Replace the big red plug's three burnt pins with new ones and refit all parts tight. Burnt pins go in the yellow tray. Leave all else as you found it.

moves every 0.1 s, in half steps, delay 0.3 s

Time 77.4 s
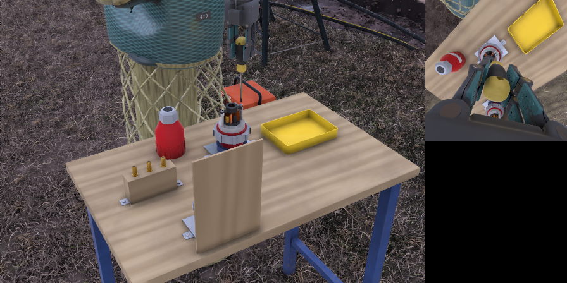C533 R518647589500600500583500444031e398583576

R501500502501602502500e502474510
R501498502500602500500
R499500503500602500500e499472513
R499498503500604500500
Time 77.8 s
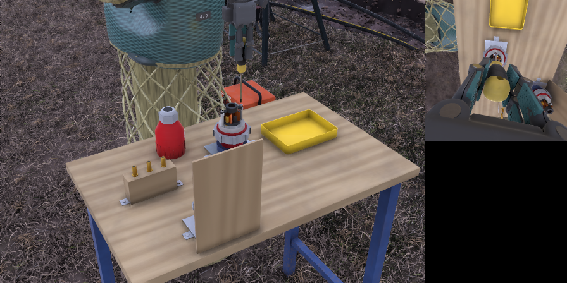C533 R517647589500600500519500402031e398578578

R501498502500604500500e502472514
R501498502500604500500
R501500502503604501500e506468517
R501498502503606501500e506466519
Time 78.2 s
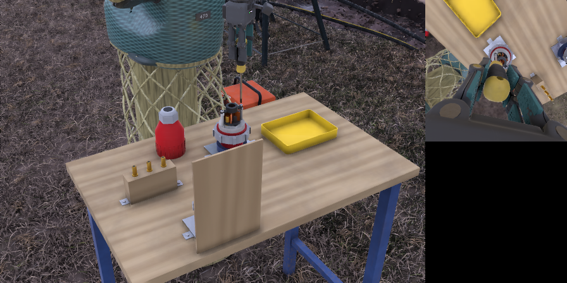C533 R517647590500600500445500417031e398571581

R501498502500608500500e507464521
R501498502498608501500
R501498502501608502500e511458524
R501498502500596500500
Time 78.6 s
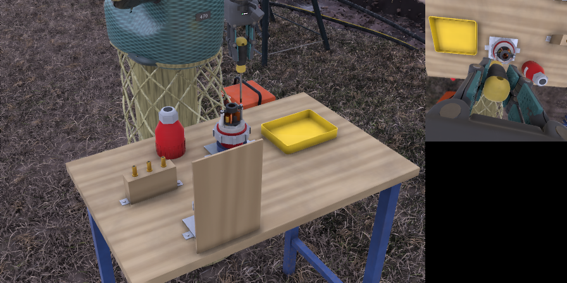C533 R517647590500600501402500481031e399564585

R501498502500558500500e504480514
hold
R500500500
hold
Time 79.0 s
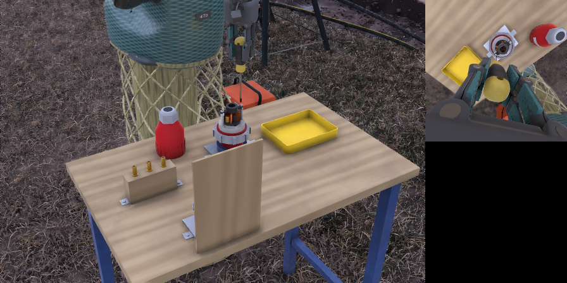C533 R517647590500600500420500560031e401554591

R503500501500500500500
hold
hold
R502502499
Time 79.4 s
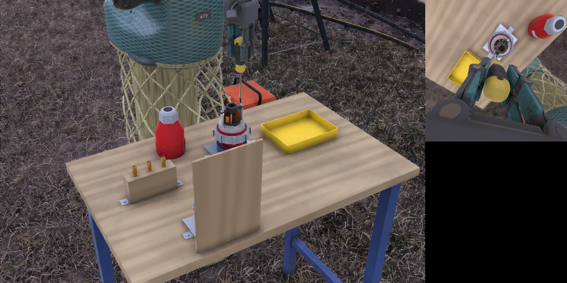C533 R517647590500600500422500563031e402555591

R502504499
R501506502
R501508502
R500512500
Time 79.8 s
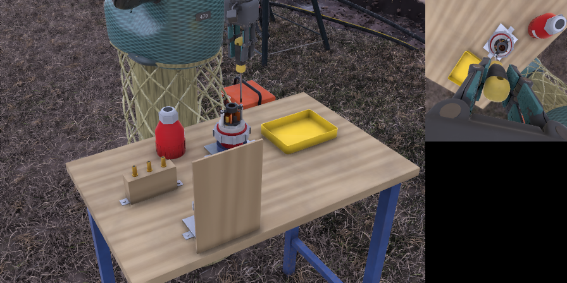C533 R517647590500600500423500563031e402555591

R500510500500472500500
R498506501499428498500e489532481
R498506501499400498500e483546473
R499506498499392498500
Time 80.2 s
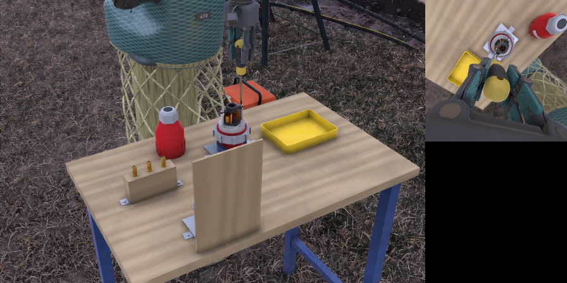C533 R517649590500600501422500563031e402555590

R499504498500392500500e489544476
R500504500497392499500
R500504500499392498500e495540478
R500504500500394500500e496540477
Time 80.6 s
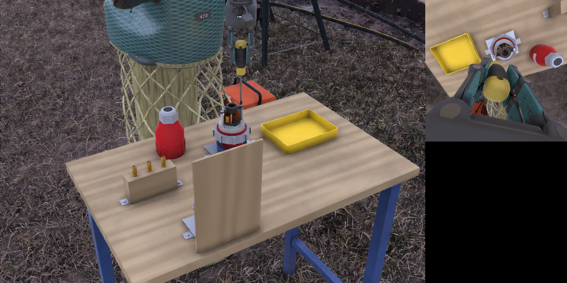C533 R517649590500600501400500493031e399565585

R500504500500396500500
R500504500500396500500e500534485
R500504500498396501500
R500504500500396500500e500532485
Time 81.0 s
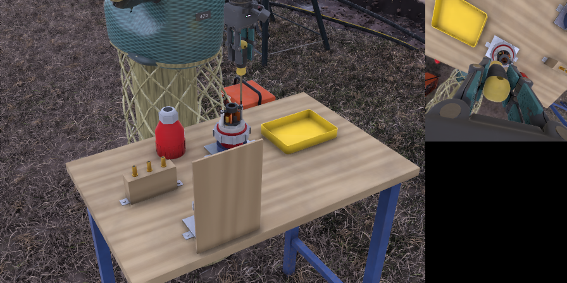C533 R517649590500600500428500430031e398571582

R500504500500396500500
R500504500500396500500e501530487
R503504501498398501500
R503504501498398501500e503530488
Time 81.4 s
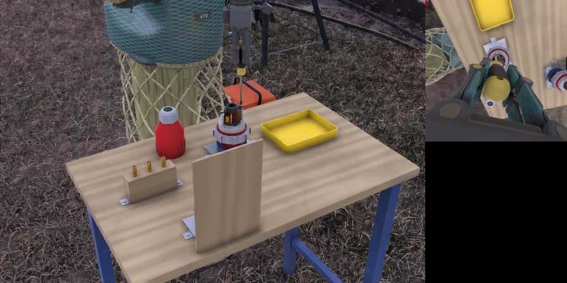C533 R517649590500600500498500400031e398577579

R500504500500396500500
R500504500500396500500e498528490
R500504500499396498500
R500504500500396500500e502526490
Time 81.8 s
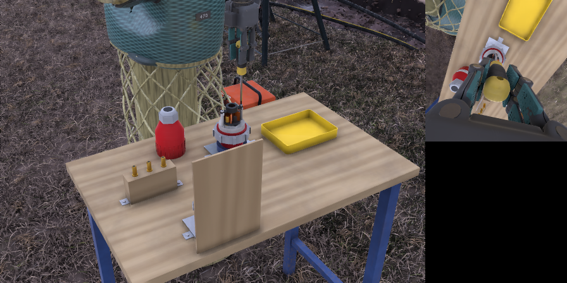C533 R518649590499600500568500427031e398583576

R500504500498396501500
R501504502498396501500e500524491
R501504502498396501500
R500504500498398501500e500524491
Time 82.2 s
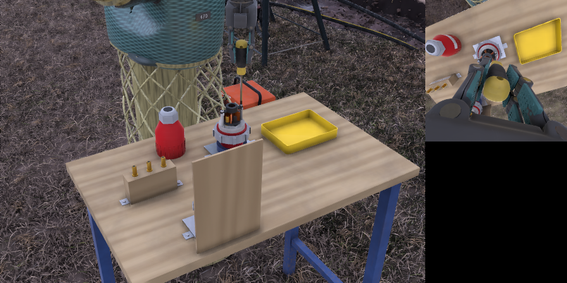C533 R517649590500600500600500496031e398588574

R500504500500428500500
R500504500500468500500
hold
hold
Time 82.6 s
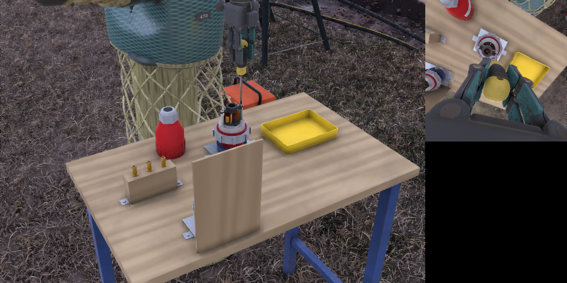C533 R518649590500600500574500567031e398593573

R500494500
R500486500498508501500
R500486500500544500500e500486504
R501490502500582500500e501482506
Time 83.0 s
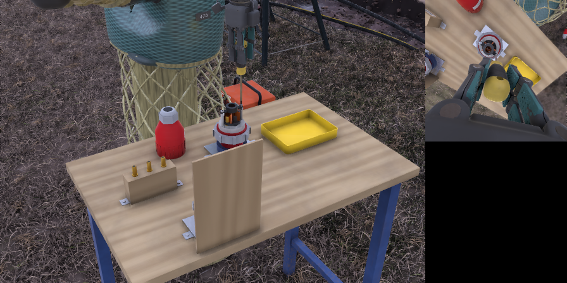C533 R518649590500600500564500577031e398594572

R501494502501598502500e503478507
R503498501501602502500
R502500499500602500500e500476509
R500498500500602500500
